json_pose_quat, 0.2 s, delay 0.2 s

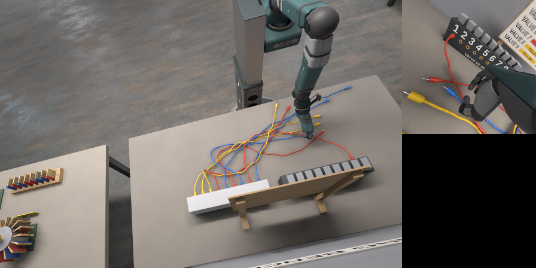R 86 -457 864, 7 0 -100, -8 -100 0, 9, tips 17 30 106, 18 64 108, 6 44 74. Base. Camera -331 -909 2004, -9 45 -89, 97 -16 -18
{"arm": {"position": [0.086, -0.457, 0.864], "rotation": [0.000, 0.998, -0.042, 0.037], "gripper": 0.009, "thumb": [0.017, 0.030, 0.106], "index": [0.018, 0.064, 0.108], "middle": [0.006, 0.044, 0.074]}, "base": [0.000, 0.000, 0.000]}

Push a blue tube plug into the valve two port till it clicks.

{"arm": {"position": [0.123, -0.459, 0.836], "rotation": [0.003, 0.997, -0.046, 0.068], "thumb": [0.018, 0.030, 0.107]}}
